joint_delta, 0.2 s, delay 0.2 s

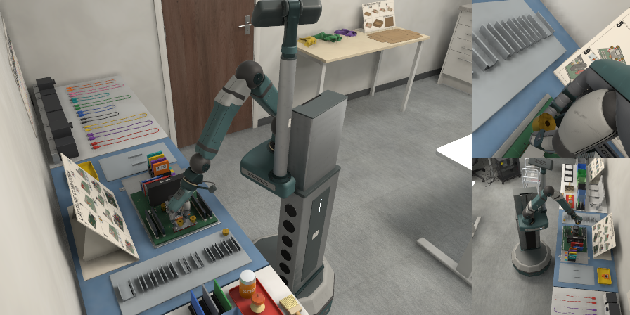R joints -83 29 117 -3 0, 109 540 80, 0 0 -100, 12 99 0, 8, tips 15 31 125, 15 65 126, 6 44 65. Torso joints 602. Base. Camera -748 1117 1064, 58 -59 -57, -72 -70 -1

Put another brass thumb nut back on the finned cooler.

R529525484492494492t501507498i501493498m500500500 B500500500
